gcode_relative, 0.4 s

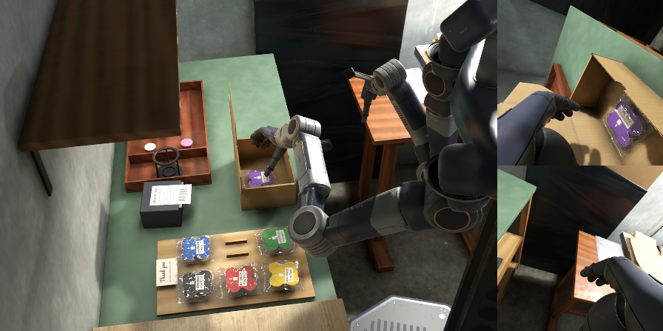R 279 -400 163, 17 0 -99, 7 -100 1, 96, tips 15 -12 123, 21 106 124, 4 106 125, -13 107 122, -28 104 102. L 537 -150 132, 47 16 -87, -33 94 0, 96, tips 15 12 123, 21 -106 124, 4 -107 126, -13 -107 121, -28 -104 102. Base. Camera 253 1030 1250, 20 -70 -69, -97 -23 -4

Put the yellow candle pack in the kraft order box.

T1 G91 G1 X0.0 Y0.4 Z0.2
T2 G91 G1 X-34.6 Y80.1 Z-0.5 A0.6 B-1.7 C-1.1 S96.0
